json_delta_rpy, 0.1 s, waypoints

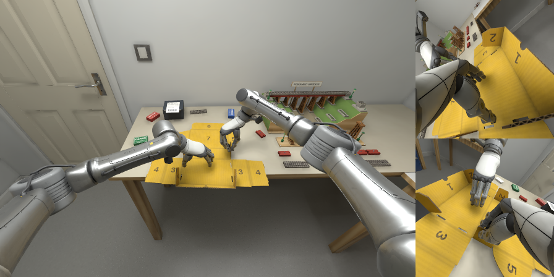R 715 -120 911, -21 -7 -97, -2 100 -7, 0, tips 17 42 134, 26 56 136, 7 55 135, -11 54 131. L 641 32 886, 15 3 -99, -14 99 1, 94, tips 10 4 134, 24 -106 136, 7 -106 135, -11 -107 132. Base. Camera 142 -2 1479, 75 -2 -66, -2 -100 0

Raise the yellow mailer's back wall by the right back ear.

{"right": {"position": {"x": 2.9, "y": 1.4, "z": -0.5}, "rotation": {"roll": -0.6, "pitch": -0.3, "yaw": 1.1}, "thumb": {"thumb_x": 1.8, "thumb_y": 19.8, "thumb_z": -8.0}, "index": {"index_x": -3.0, "index_y": -11.2, "index_z": -4.5}, "middle": {"middle_x": -1.1, "middle_y": -3.7, "middle_z": -2.0}, "ring": {"ring_x": 0.0, "ring_y": -2.9, "ring_z": -1.1}}, "left": {"position": {"x": 0.1, "y": 0.0, "z": -2.2}, "thumb": {"thumb_x": 0.3, "thumb_y": -0.1, "thumb_z": 0.6}, "index": {"index_x": 0.1, "index_y": 0.1, "index_z": 0.0}, "middle": {"middle_x": -0.1, "middle_y": -0.1, "middle_z": -0.1}, "ring": {"ring_x": 0.1, "ring_y": -0.2, "ring_z": 0.0}}, "base": {"forward": -0.7, "left": 0.4, "turn_left": 0.0}}
